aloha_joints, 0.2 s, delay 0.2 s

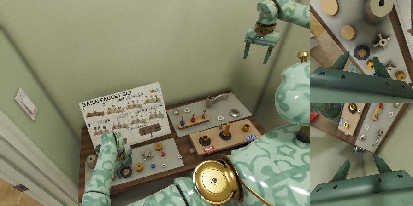R joints 137 27 -99 78 -108 132 -126, 506 -157 1207, 0 -1 -100, 76 65 0, 70. L joints 115 102 -111 117 -128 103 29, 329 503 904, 0 0 -100, 72 -70 0, 70. Torso joints 280. Base. Camera -97 381 1675, 71 -9 -70, -23 -97 -10
[2.003, 1.788, -1.941, 2.045, -2.235, 1.805, 0.509, 0.64, 2.388, 0.473, -1.731, 1.367, -1.887, 2.304, -2.202, 0.64, 0.280, 0.000, 0.000, 0.000]

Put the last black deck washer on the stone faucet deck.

[1.995, 1.781, -1.963, 2.038, -2.227, 1.766, 0.527, 0.63, 2.388, 0.472, -1.731, 1.366, -1.887, 2.304, -2.203, 0.64, 0.280, 0.000, 0.000, 0.000]
